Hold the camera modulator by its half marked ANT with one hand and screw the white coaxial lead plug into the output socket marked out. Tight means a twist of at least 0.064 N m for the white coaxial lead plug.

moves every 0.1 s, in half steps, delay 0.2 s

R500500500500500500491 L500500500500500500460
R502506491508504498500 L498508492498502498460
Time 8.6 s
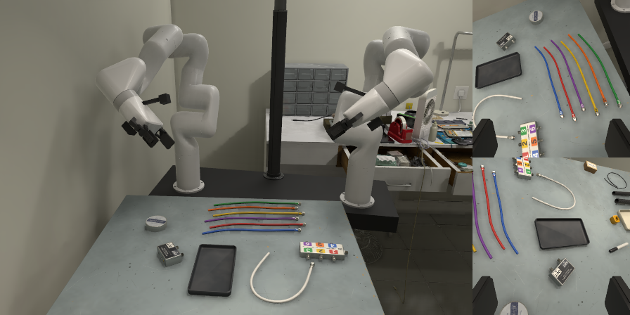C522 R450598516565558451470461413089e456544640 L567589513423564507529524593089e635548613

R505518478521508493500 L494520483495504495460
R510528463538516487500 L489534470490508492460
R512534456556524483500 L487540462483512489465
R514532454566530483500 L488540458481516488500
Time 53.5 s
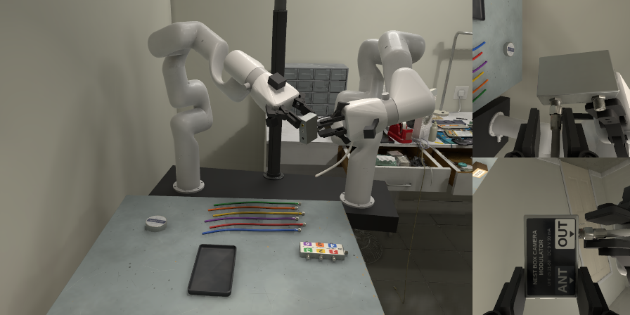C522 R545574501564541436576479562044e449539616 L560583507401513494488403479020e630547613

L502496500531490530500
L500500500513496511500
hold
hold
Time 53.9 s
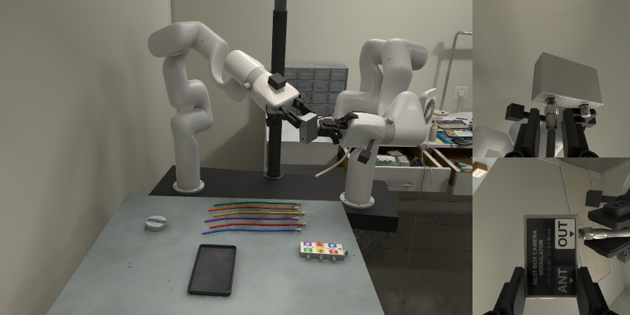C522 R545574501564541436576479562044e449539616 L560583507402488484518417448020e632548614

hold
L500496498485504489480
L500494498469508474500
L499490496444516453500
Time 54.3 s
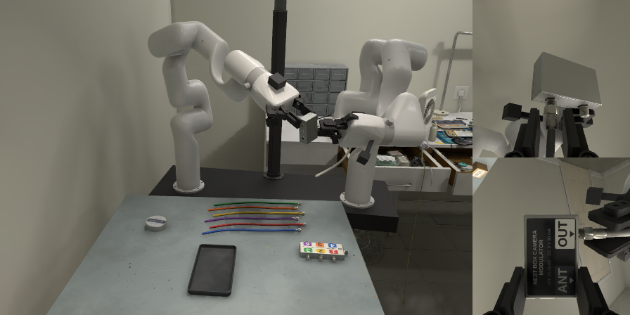C522 R545574501564541436575479562044e449539616 L559582507401492486513413453014e632547614

L498490498424522435500
L496490501411526426500
L495494505409526425500
L495496505409526426500
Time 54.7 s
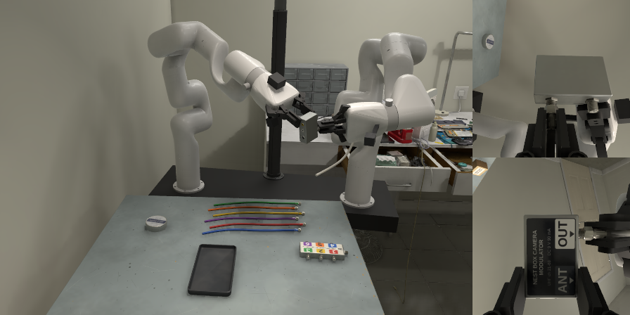C522 R545573501565540435576478562044e448539616 L559581507403525495475403496008e629547614

L493496506412528428500
L493498506409528426500
L493498506409528425500
L495502507409528425500
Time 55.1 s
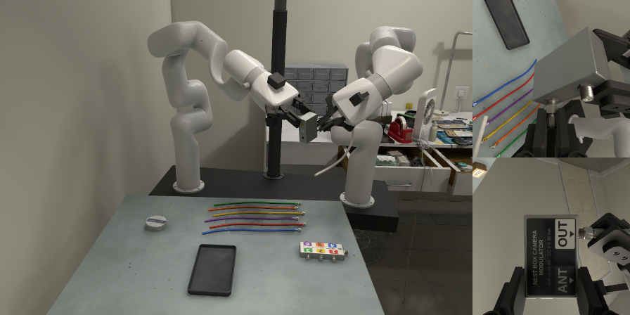C522 R545573501565541436575478562044e448539616 L559581507425564482439444555008e627551622

L497502505412528428500
L498502502422524438500
L502500498439518450500
L503500497465512473500
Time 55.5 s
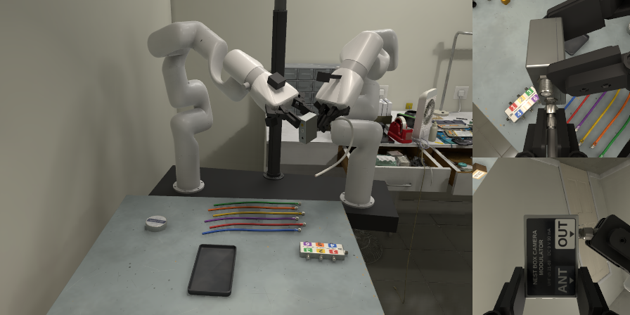C522 R545574501565542437575479562044e448539617 L558581508454573449441518579008e625560634

L502500500487506489500
hold
hold
hold
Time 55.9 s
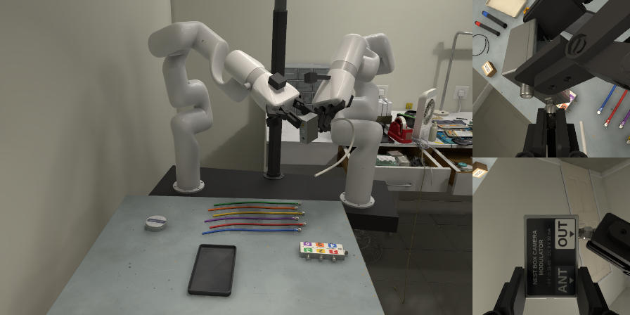C522 R545574501564541436576478562044e449539616 L559581508460570441449537578008e625563637

L503500497518494516512
L506500492539488534500
L508502492564482553500e503454450
L505504495578478564500
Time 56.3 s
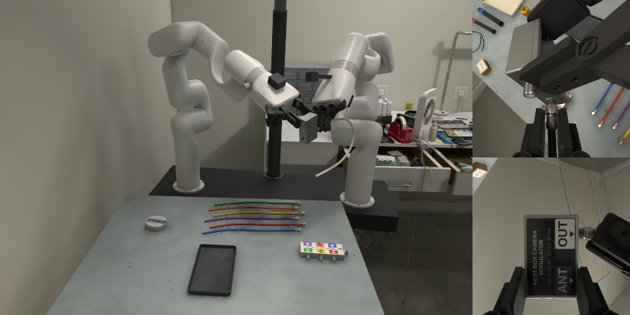C522 R545574501564542436576479562044e449539616 L559581507455572447442521579020e626561635

L503504497588476572500
L503506497591476575500
L502506500589476576500
L500506500589476576500
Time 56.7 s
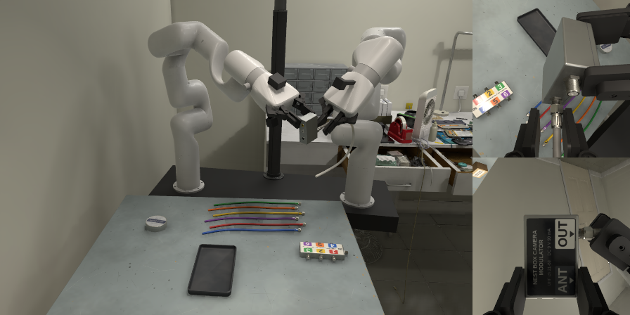C522 R545574501564541436576479562044e449539616 L560582506428566479437450560020e627551623

L499508504589476574500
L498506502589476574500
L499504504589474576500
L498504502587476574500
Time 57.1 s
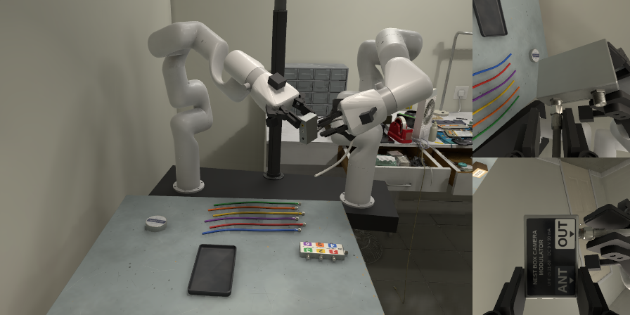C522 R545574501564541436576479562044e449539616 L560583507405530495470405503020e630547614

L498500502574480563500
L500496500556484549500
L500496502531490528500
hold
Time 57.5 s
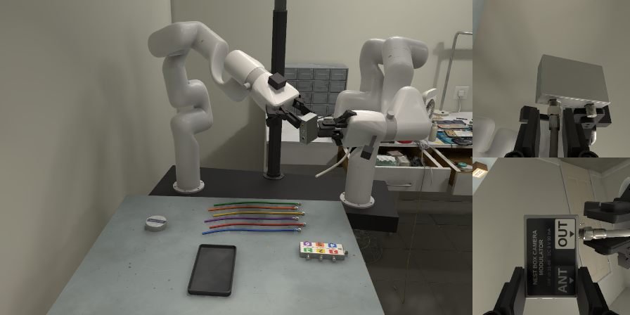C522 R545574501564541436576479562044e449539616 L560583507401493487513413452020e632547613

hold
L498502500500500500500
hold
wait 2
L500496500487504489480
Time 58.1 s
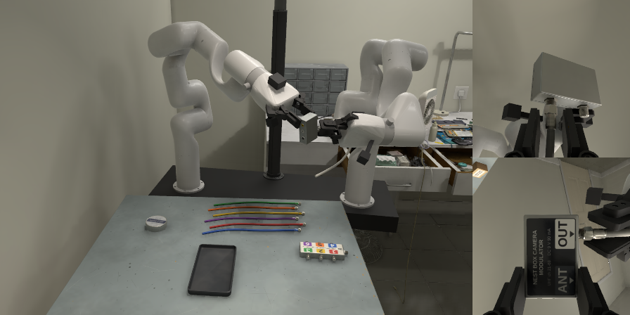C522 R545574501564541436576479562044e449539616 L559583507402489484518417448020e632548614

L502492498469508474500
L499488496442516454500
L500492498424522437500
L496492501411526426500
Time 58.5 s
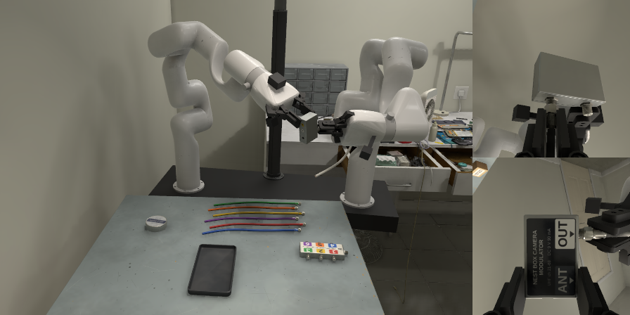C522 R545573501564541435576478562044e449539616 L559582507400502491501406465008e631547613

L497492503409526425500
L495494503409526426500
L495496505410526428500
L495498505409528426500
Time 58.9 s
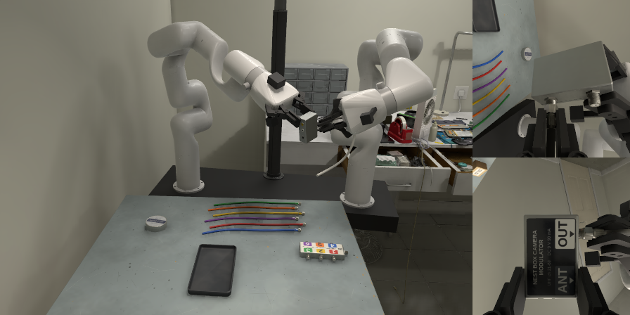C522 R545573501565541436575478562044e448539616 L559581507412547492452417528008e629549617

L493498506409528426500
L495502505411528426500
L497502505414526428500
L498502502424522437500e485550559
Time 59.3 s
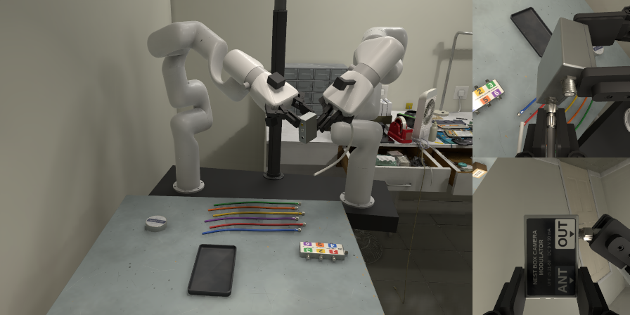C522 R544574501565542436575478562044e448539617 L558581508441573466435482574008e627555628

L502500500440518452500e490542545
L502500498465512471500e496526526
L502500500e500510510
hold
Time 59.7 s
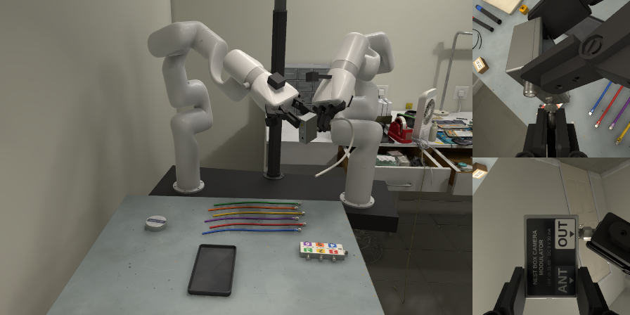C522 R545574501564541436576479562044e449539616 L558581507461570440448537577008e625563637

hold
hold
L503498497518496516512
L505498493539490534500
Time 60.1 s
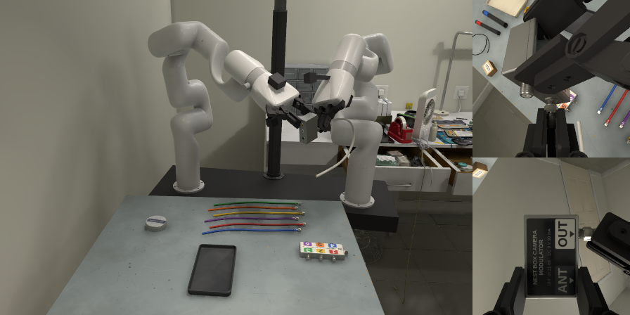C522 R545574501564541436575479562044e449539616 L559581508461570440448537577008e625563638

L508502490564482553500
L505506495581478566500
L505504497589476574500
L504506499589476574500
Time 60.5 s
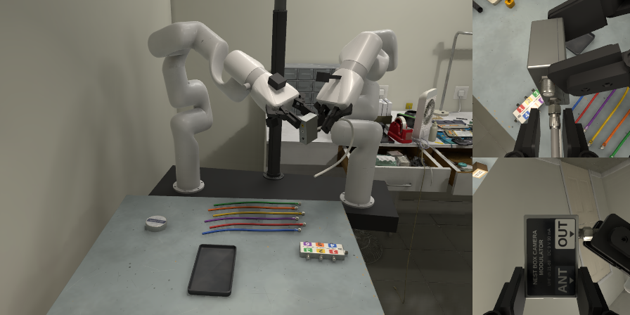C522 R545574501564541436576479562044e449539616 L560581506443573463435488575020e626556629

L502506500589476574500
L500506500589476574500
L498508502589476574500
L499506504589474576500e503484469
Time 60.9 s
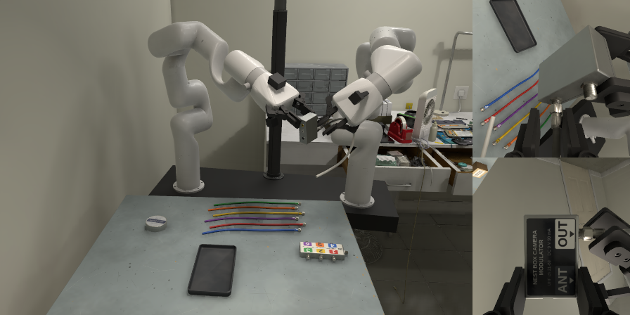C522 R545574501564541436576479562044e449539616 L560583506414551490449421534020e629549618

L501504504589474576500
L498502502587476574500
L500500500574480563500
L500498500556484549500
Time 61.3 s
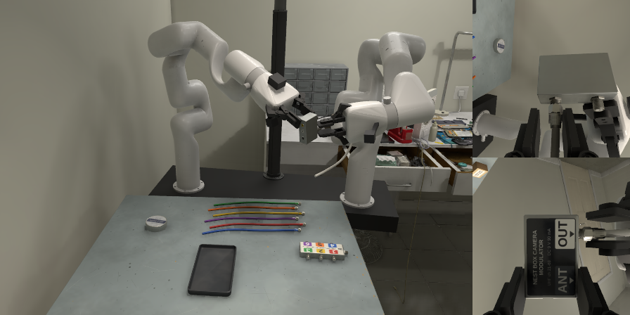C522 R545574501564541436576479562044e449539616 L560583507401507492495404471020e630547613

L500498500533490529500
hold
L500500500
hold
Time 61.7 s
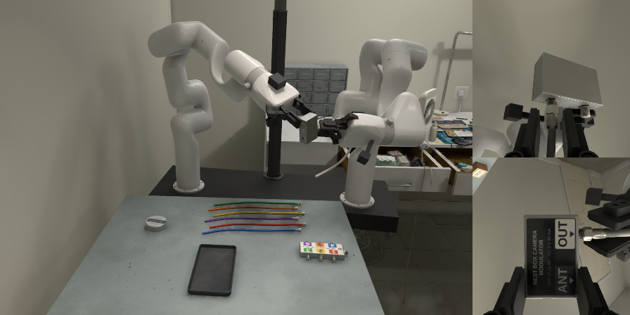C522 R545574501564541436576479562044e449539616 L559583507402489484518417448020e631547614

hold
L500496498485504489480
L500492498469508474500
L499488496444516453500
L498490500424522435500
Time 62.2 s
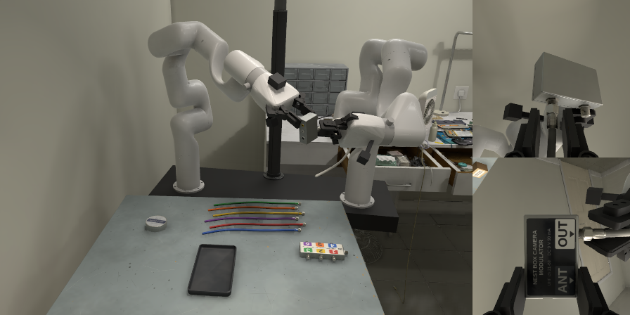C522 R545574501564541436576479562044e449539616 L559582507401492486513413453010e631547613

L496492501412526428500
L495494503409526425500
L495496503411526426500
L493496506412526428500
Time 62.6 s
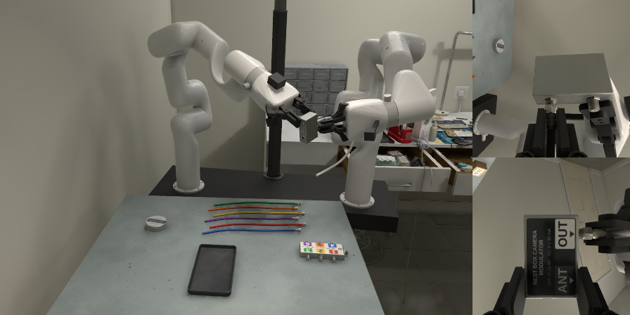C522 R545573501565541435575478562044e448539616 L559581507405531495469405505008e629548616

L493498506409528426500
L494500508409528426500
L495502507409528425500
L497502505412528428500
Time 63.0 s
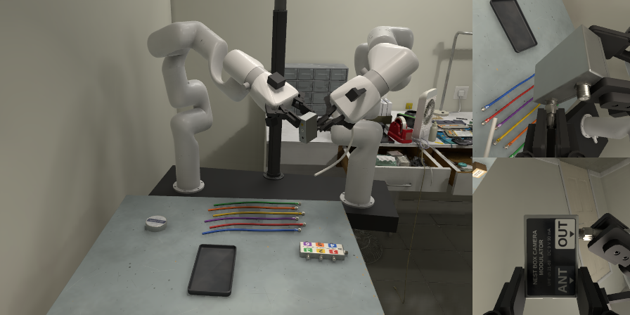C522 R545573501565541436575478562044e448539616 L559581507429567478436453561008e627553625

L498502500424524437500
L502502498442518452500
L504500499467510473500
hold
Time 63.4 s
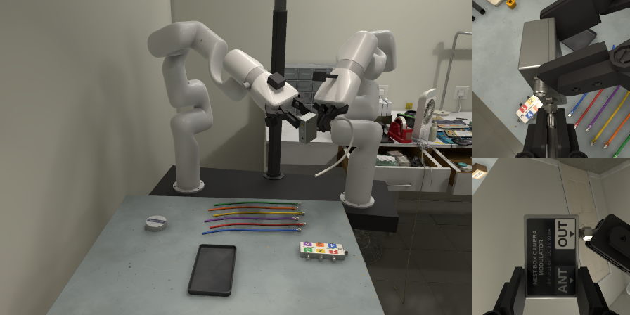C522 R545574501565542436575479562044e449539616 L558581508457572446443525579008e625562636

L500500500498502498500
hold
hold
L503500497518494516512
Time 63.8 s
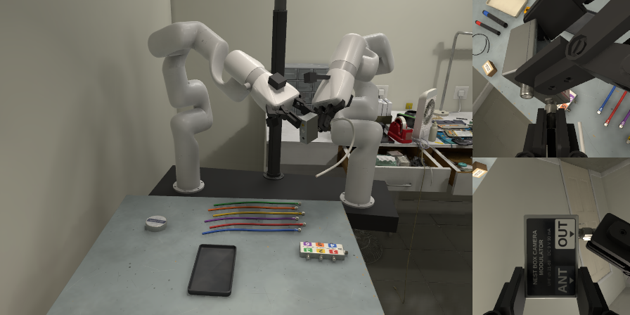C522 R545574501564541436576479562044e449539616 L558581508460570440448537577008e625563637

L507500494539488534500
L508502492564482553500
L505502495579480566500e506448437
L503504495586476572500
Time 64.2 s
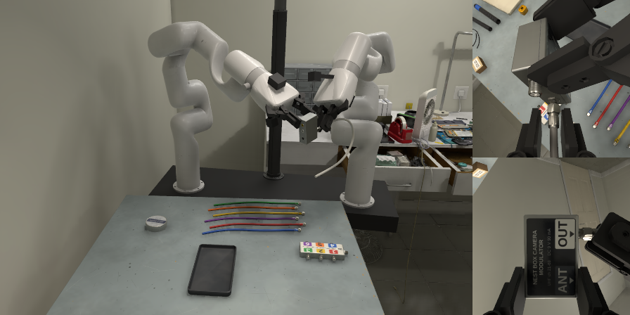C522 R545574501564541436576479562044e449539616 L559581507450573454438506578020e626558632

L502506498589476574500
L500506500591476574500
L502506502589476576500
L501506504589476576500
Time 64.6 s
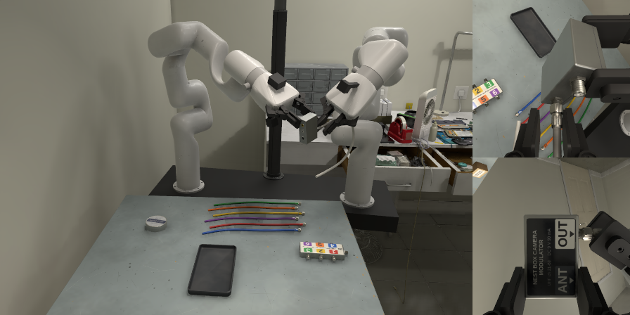C522 R545574501564541436576479562044e449539616 L560582506424563482439442554020e628550620

L498506502589476576500
L497504503589476576500
L498502502586476572500
L500500502574478563500
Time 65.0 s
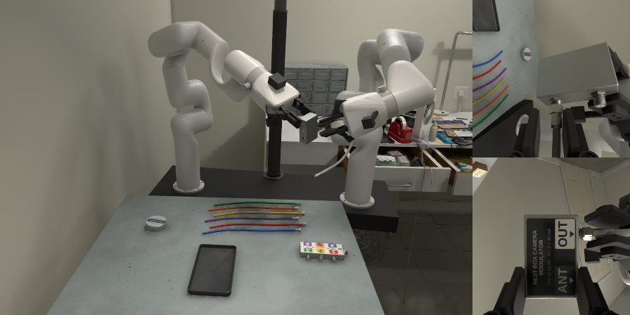C522 R545574501564541436576479562044e449539616 L560583507403524495476403495020e630547613

L498496500556484549500
L500498502531490528500
L500498500513496511500
hold
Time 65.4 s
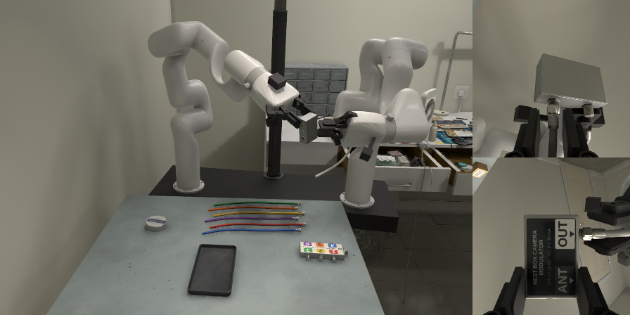C522 R545574501564541436575479562044e449539616 L559583507402491485516415450020e632548614

hold
hold
L500498500485504489480
L500494498467510475500
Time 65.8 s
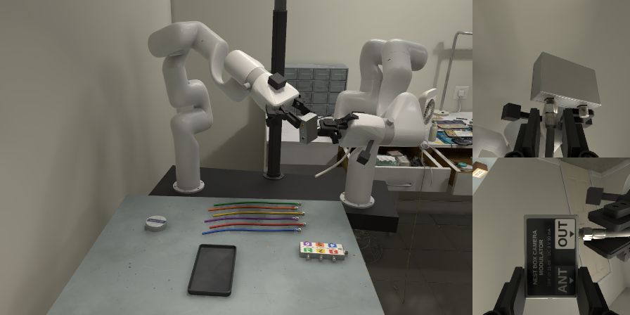C522 R545574501564541436575479562044e449539616 L560583507402489484518417447020e632548614

L499490496442516454500
L498492498424522435500
L496490501411526426500
L495492503411526426500
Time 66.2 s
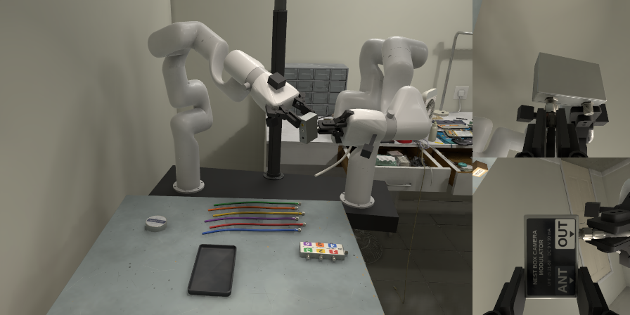C522 R545573501564541435576478562044e449539616 L559582507401507493495404472008e630547613

L495496503409526426500
L493496506409526426500
L493498506409528425500
L494498508409526426500
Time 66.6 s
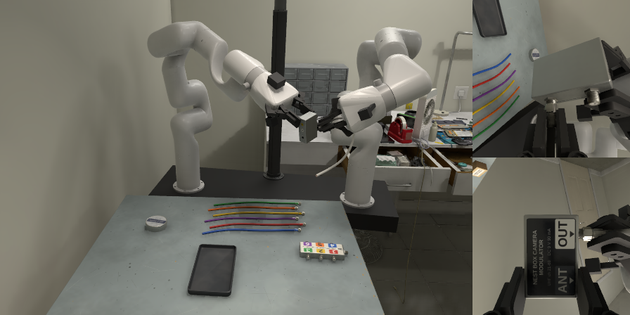C522 R545573501565541436575478562044e448539616 L559581507415552490448422536008e628550620

L495502505409528426500
L497502505412526430500
L498502500424524437500
L500500500439518450500
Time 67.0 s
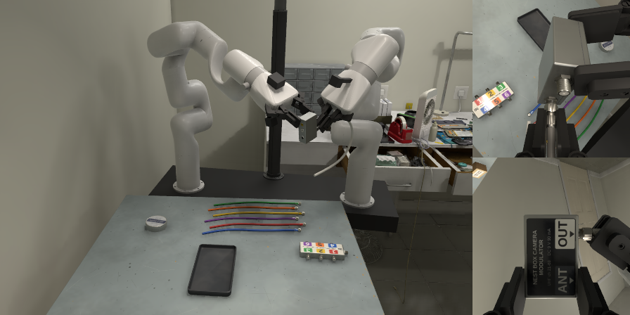C522 R544573501565542436575478562044e448539617 L558581508445574462436492576008e626558632

L502500498465512471500
L502500500485506489500
L500500500
hold
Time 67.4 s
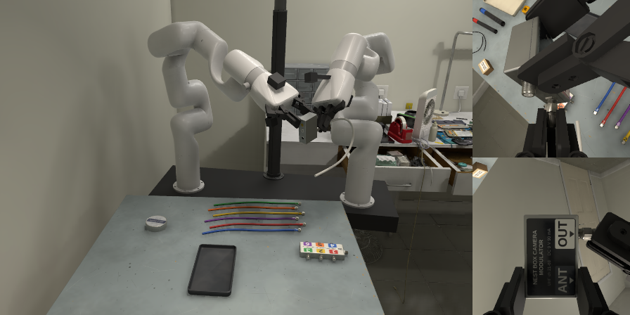C522 R545573501564541436576479562044e449539616 L559581507460570440448536577008e625563637

hold
L502498498518496516512e495486487
L505498493541488534500
L508502490564482553500
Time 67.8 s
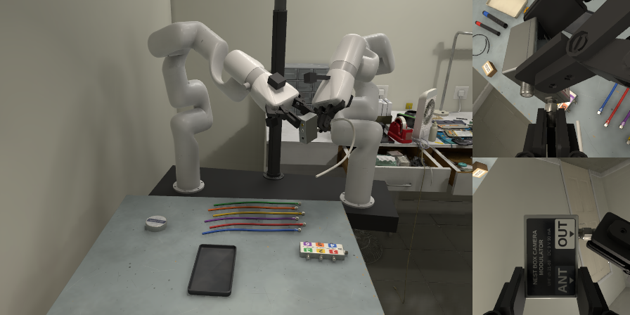C522 R545574501565541436575479562044e449539616 L559581508460570441448536578008e625562637

L507506494581478566500
L505504497586476572500
L503506497589476574500
L502506500591476575500
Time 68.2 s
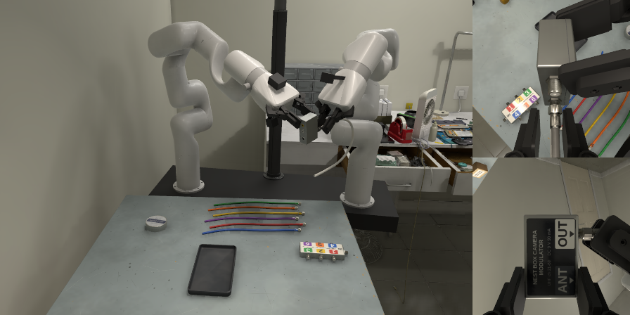C522 R545574501564541436575479562044e449539616 L560582506439572467435478572020e627553626

L500508502591476574500
L499506504589476574500
L498506502589474576500
L500504502587474576500
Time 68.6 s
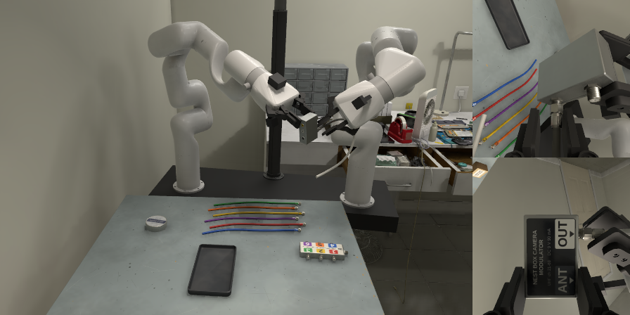C522 R545574501564541436576479562044e449539616 L560583507412546493454415526020e629548616

L499504504587476574500
L500502502574480563500
L498498500556484549500
L500496500531490528500
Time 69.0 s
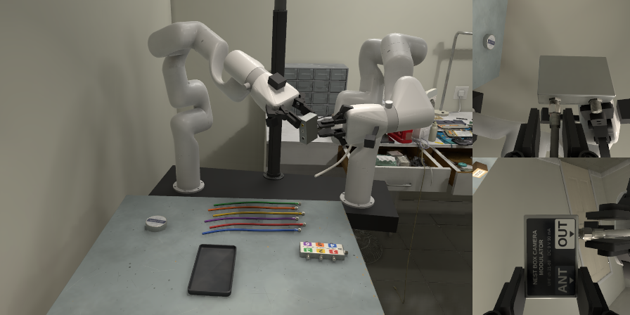C522 R545574501564541436576479562044e449539616 L560583507400503491501406465020e631547613

hold
hold
hold
L500502500500500500500
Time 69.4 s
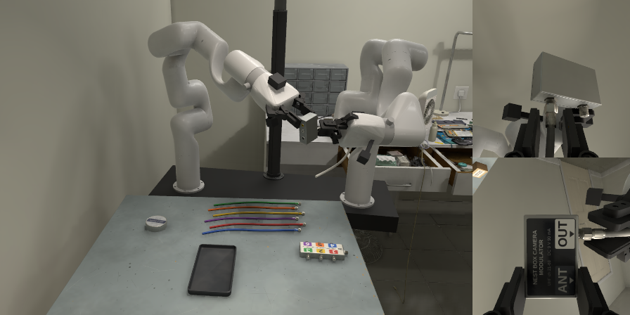C522 R545574501564541436576479562044e449539616 L560582507402489484518417448020e632548614

hold
L500500500500500498480
L500496498487504489500
L499492496472508476500
L499492496449516456500
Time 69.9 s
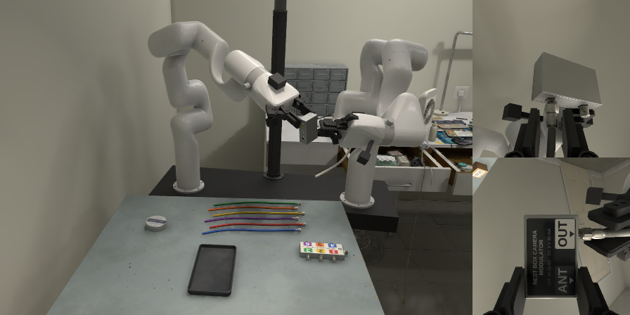C522 R545574501564542436575479562044e449539616 L560583507402491485516415450008e632548614

L498492498429520442500
L496492501417524433500
L495494503416524431500
L495494503414524429500
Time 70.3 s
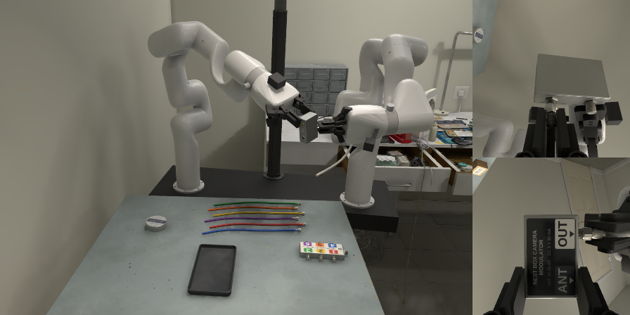C522 R545573500564540435576479561044e449539616 L559582506402517495484402485008e630547614

L495496503414526429500
L495496503414526431500
L495498503417524433500
L497500503427522441500
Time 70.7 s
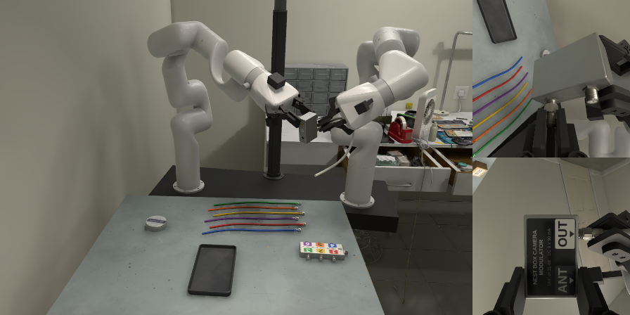C522 R545573501565541436575478562044e448539616 L559581507419557488444429543008e628550620

L500500500442518454500
L502502498466510475500
L502502500485504489500
L500500500
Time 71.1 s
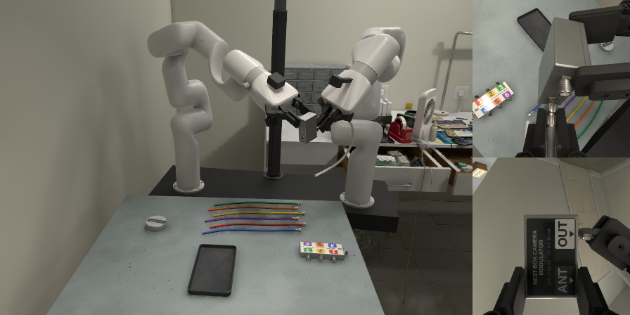C522 R545574501565541436575479562044e449539616 L559581507440573467435481574008e627555628

hold
hold
hold
hold
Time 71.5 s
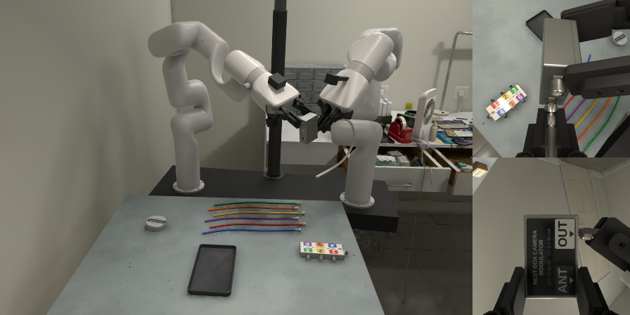C522 R545574501564541436576479562044e449539616 L559581507442573465435484574008e627555628

hold
hold
hold
L500500500500500500512
hold
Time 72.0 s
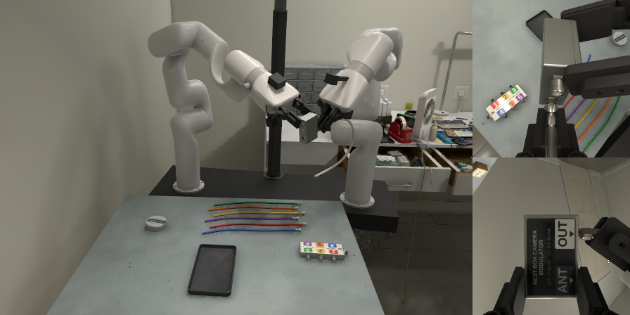C522 R545574501564541436576479562044e449539616 L559581507442573465435484574008e627555628

hold
hold
L500502498505500505500
L499502496513496513500
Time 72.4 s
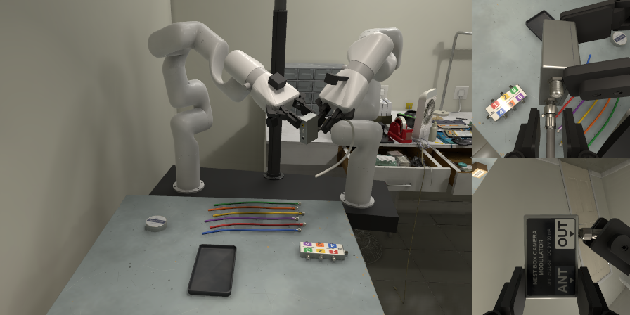C522 R545574501564541436575479562044e449539616 L559581507442573465435484575020e627555628

L499504494525492521500
L497504495535490529500e498480472
L495506495538490532500
L496504499533492527500
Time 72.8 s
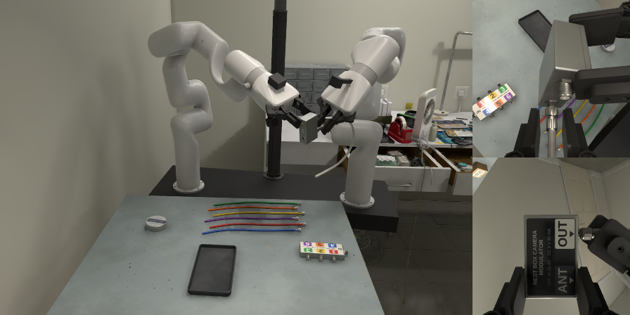C522 R545574501564541436576479562044e449539616 L558582506434570473435465568020e627553625

L494502501522494517500
hold
L498500500503500503500
hold
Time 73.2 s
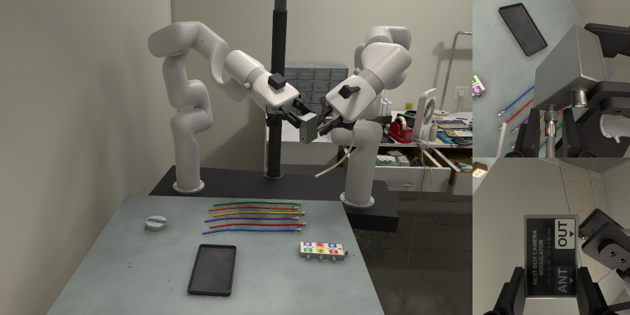C522 R545574501564541436576479562044e449539616 L557582506426565481438446557020e627550621

hold
L500502500500500500480
hold
hold
